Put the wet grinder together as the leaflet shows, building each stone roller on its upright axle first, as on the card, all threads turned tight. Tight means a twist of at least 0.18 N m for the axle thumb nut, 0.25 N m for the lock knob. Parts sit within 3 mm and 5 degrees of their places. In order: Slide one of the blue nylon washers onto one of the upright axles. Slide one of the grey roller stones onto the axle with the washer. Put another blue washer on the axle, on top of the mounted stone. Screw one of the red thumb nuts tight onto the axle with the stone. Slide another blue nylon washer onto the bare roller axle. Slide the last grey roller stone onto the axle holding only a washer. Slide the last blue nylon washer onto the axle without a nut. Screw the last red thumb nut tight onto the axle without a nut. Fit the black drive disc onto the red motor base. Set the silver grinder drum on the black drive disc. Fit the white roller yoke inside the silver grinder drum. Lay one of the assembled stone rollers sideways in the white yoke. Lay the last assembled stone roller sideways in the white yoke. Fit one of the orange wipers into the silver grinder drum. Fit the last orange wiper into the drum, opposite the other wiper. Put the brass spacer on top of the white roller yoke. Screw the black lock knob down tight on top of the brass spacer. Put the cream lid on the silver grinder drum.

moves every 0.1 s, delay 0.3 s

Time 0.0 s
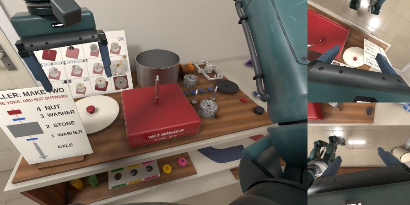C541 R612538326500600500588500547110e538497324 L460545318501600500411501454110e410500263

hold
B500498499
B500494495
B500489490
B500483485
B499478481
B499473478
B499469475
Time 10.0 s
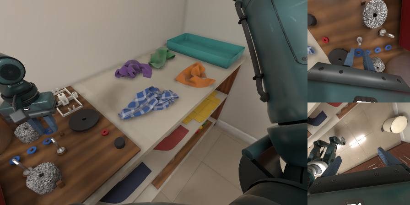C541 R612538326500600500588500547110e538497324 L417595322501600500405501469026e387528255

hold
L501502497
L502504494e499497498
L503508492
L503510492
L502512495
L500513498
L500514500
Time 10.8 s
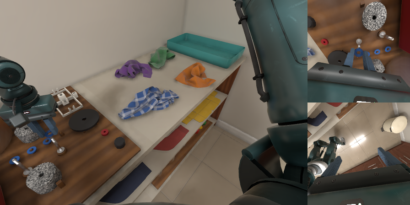C541 R612538326500600500588500547110e538497324 L418597320501600500405501470026e386527254

L500513500
L500510500
L500506500
L500503500
hold
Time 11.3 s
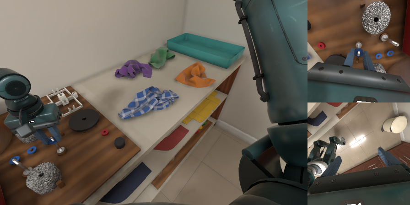C541 R612538326500600500588500547110e538497324 L418603319501600500405501470026e385531254

hold
hold
L500504500
L500510500
L500518500
L500522500
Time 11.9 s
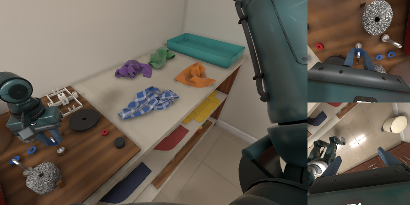C541 R612538326500600500588500547110e538497324 L418605319501600500405501470026e385532254

L501522500
L500518501e502506503
L500511500
L500505500
hold
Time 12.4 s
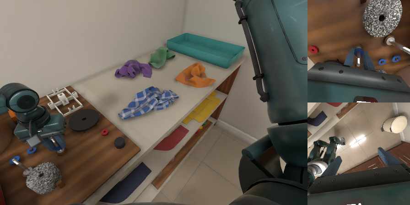C541 R612538326500600500588500547110e538497324 L418614319501600500405501470026e386536255

hold
hold
L500501500500500500514
hold
hold
hold
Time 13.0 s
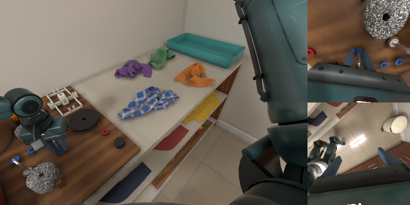C541 R612538326500600500588500547110e538497324 L418617319500600500405500470026e386537256

L500499500
L500497500
L500493497500501501500
L501486493500504502500
L501480484500505502540
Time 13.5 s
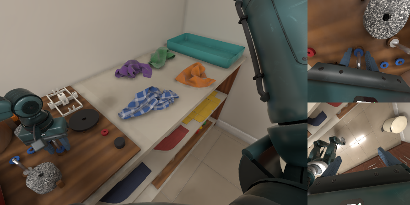C541 R612538326500600500588500547110e538497324 L418617319500600500405500470040e386537256

L501477475500504503540
L501478467500497503540
L501484464500486501540e487485475
L500492465500477499540
L500500469500474497540
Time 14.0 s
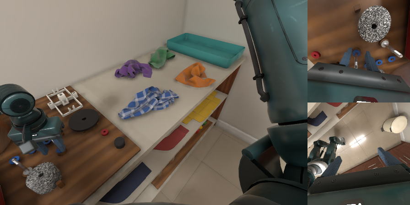C541 R612538326500600500588500547110e538497324 L419609313497600500403497475040e383532251

L500504477500479496532
L500504487500487497500
L500503495500494499500
hold
L500501500499499500500
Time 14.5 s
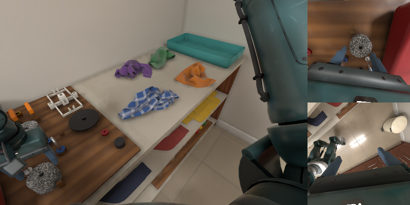C541 R612538326500600500588500547110e538497324 L419605296499600500417499444076e377529239

L500500500
L500500500500500500500
hold
hold
L500502500
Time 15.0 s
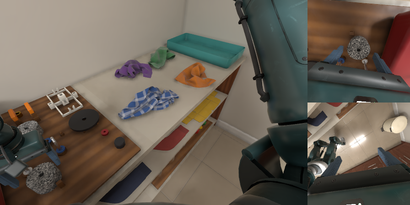C541 R612538326500600500589500547110e538497324 L419606295500600500421500439090e376529238

L500505500
L500510500
L500513500500500499500
L500516499
L500517500
L500515500
